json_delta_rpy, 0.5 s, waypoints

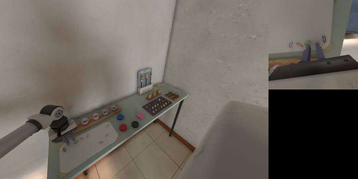R 705 49 31, 0 0 -100, -11 99 0, 19. Base. Camera 241 -56 552, 67 -54 -51, -62 -78 0

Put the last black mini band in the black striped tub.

{"arm": {"position": {"x": -12.3, "y": 41.1, "z": -8.3}, "rotation": {"roll": 0.2, "pitch": 0.2, "yaw": 5.4}}, "base": {"forward": -0.1, "left": 0.1, "turn_left": 0.0}}
